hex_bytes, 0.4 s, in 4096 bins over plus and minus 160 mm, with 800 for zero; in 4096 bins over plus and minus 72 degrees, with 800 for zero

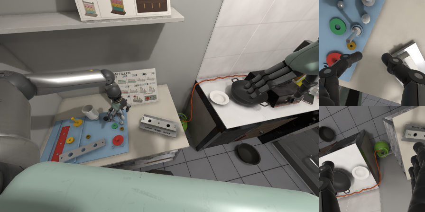R 377 249 244, 0 100 0, -99 0 10, 126, tips 0 -75 145, 23 74 147, 0 74 147, -23 74 147. L -257 635 419, -4 100 5, 84 0 54, 32, tips 0 26 145, 23 -102 129, 0 -24 146, -23 -103 129. Base. Camera 1610, 0 80 60, 100 0 0

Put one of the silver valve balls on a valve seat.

80380A7FD800800800000800800800800800800800800800800800800AEC4C67F980181B7A9C01800800800800800800800800800800800800800800800
